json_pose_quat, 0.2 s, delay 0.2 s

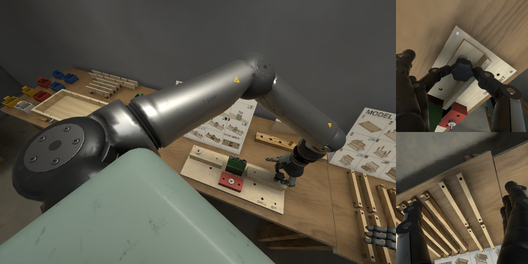R 518 -433 122, 0 0 -100, 0 100 0, 126, tips 0 -75 145, 23 74 147, 0 74 147, -23 74 147. L 540 -55 83, 0 0 -100, -64 -76 0, 32, tips 0 26 145, 23 -78 145, 0 -24 146, -23 -85 143. Base. Head 42 53. Camera 111 46 732, 45 41 -80, 67 -75 0
{"right": {"position": [0.518, -0.433, 0.122], "rotation": [0.001, -0.001, 1.000, 0.000], "gripper": 0.126, "thumb": [0.000, -0.075, 0.145], "index": [0.023, 0.074, 0.147], "middle": [0.000, 0.074, 0.147], "ring": [-0.023, 0.074, 0.147]}, "left": {"position": [0.540, -0.055, 0.083], "rotation": [0.001, 0.939, -0.343, 0.001], "gripper": 0.032, "thumb": [0.000, 0.026, 0.145], "index": [0.023, -0.078, 0.145], "middle": [0.000, -0.024, 0.146], "ring": [-0.023, -0.085, 0.143]}, "base": [0.000, 0.000, 0.000], "head": [0.728, 0.918]}

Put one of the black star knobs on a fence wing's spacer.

{"right": {"position": [0.518, -0.433, 0.121], "rotation": [0.000, -0.001, 1.000, 0.000]}, "left": {"position": [0.541, -0.056, 0.083], "rotation": [0.000, 0.997, 0.079, 0.000], "gripper": 0.042, "thumb": [0.000, 0.031, 0.145], "index": [0.023, -0.083, 0.143], "middle": [0.000, -0.029, 0.146]}, "head": [0.727, 0.918]}
